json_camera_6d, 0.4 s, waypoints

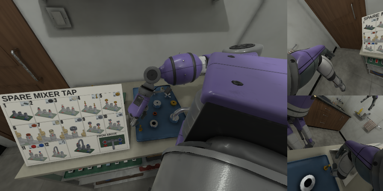R -18 123 456, 0 74 67, -64 52 -57, 9, tips 17 30 106, 18 64 108, 7 44 74, -10 40 66. L -424 237 -15, 0 73 68, 86 34 -37, 96, tips 15 12 123, 21 -106 124, 4 -106 125, -13 -107 122. Base. Head -59 43. Camera 484, 0 -74 -68
{"right": {"position": [-0.018, 0.123, 0.456], "rotation": [0.769, 0.428, -0.475, -0.639, 0.518, -0.568], "gripper": 0.009, "thumb": [0.017, 0.030, 0.106], "index": [0.018, 0.064, 0.108], "middle": [0.007, 0.044, 0.074], "ring": [-0.010, 0.040, 0.066]}, "left": {"position": [-0.424, 0.237, -0.015], "rotation": [0.507, -0.584, 0.634, 0.862, 0.344, -0.372], "gripper": 0.096, "thumb": [0.015, 0.012, 0.123], "index": [0.021, -0.106, 0.124], "middle": [0.004, -0.106, 0.125], "ring": [-0.013, -0.107, 0.122]}, "base": [0.000, 0.000, 0.000], "head": [-1.038, 0.742]}

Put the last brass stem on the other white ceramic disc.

{"right": {"position": [-0.018, 0.166, 0.495], "rotation": [0.806, 0.400, -0.436, -0.591, 0.548, -0.592], "gripper": 0.009, "thumb": [0.017, 0.030, 0.106], "index": [0.018, 0.064, 0.108], "middle": [0.007, 0.044, 0.074], "ring": [-0.010, 0.040, 0.066]}, "left": {"position": [-0.424, 0.237, -0.015], "rotation": [0.507, -0.585, 0.633, 0.862, 0.344, -0.373], "gripper": 0.096, "thumb": [0.015, 0.012, 0.123], "index": [0.021, -0.106, 0.124], "middle": [0.004, -0.106, 0.125], "ring": [-0.013, -0.107, 0.122]}, "base": [0.000, 0.000, 0.000], "head": [-1.037, 0.742]}
